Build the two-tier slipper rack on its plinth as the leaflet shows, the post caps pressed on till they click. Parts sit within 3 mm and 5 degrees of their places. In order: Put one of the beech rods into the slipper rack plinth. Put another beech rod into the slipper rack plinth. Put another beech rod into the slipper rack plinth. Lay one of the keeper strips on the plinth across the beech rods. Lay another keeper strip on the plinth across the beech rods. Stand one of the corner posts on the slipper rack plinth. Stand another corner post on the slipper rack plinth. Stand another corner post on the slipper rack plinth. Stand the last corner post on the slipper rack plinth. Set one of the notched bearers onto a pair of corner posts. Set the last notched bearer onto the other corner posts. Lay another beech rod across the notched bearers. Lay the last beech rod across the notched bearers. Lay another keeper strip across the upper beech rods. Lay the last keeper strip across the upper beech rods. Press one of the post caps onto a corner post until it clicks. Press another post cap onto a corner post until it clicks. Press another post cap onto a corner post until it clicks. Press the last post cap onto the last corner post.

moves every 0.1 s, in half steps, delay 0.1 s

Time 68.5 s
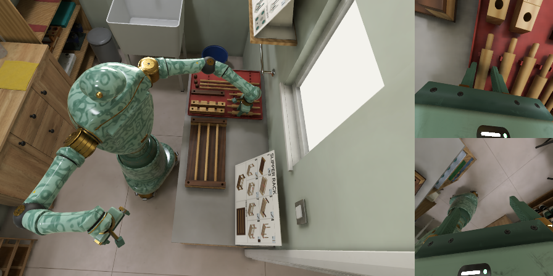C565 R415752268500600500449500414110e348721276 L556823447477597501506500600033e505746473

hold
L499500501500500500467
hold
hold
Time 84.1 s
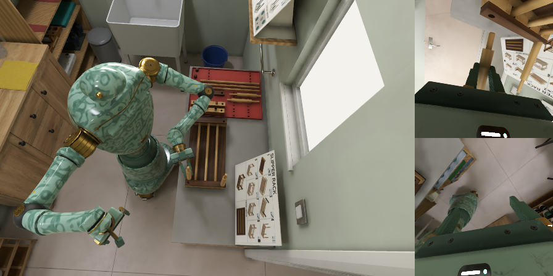C565 R414752268500600500449500414110e348721276 L481790331533525409594500534023e503762441

L496528496
L501516501
hold
hold
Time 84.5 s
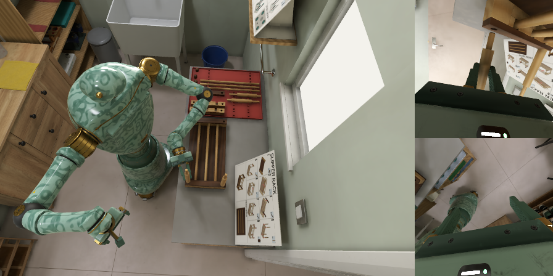C565 R415752268500600500449500414110e348721276 L480795330532523408595500532023e501766439

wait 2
L500502500
L500506500501498499500
L499508501
L500510503
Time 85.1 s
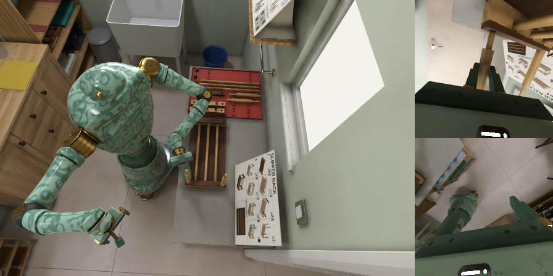C565 R414752268500600500449500414110e348721276 L480796330532523408594499533023e501766439

L500516500
L500520500
L500516500
L501510501
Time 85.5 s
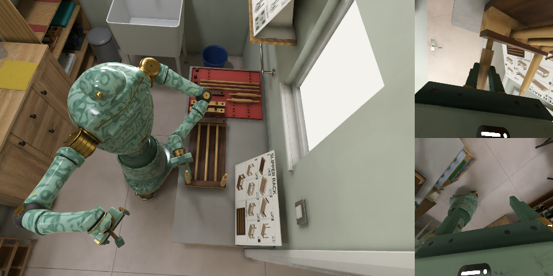C565 R414752268500600500449500414110e348721276 L480799330533523408594499533023e500768439

L501510501
hold
hold
hold
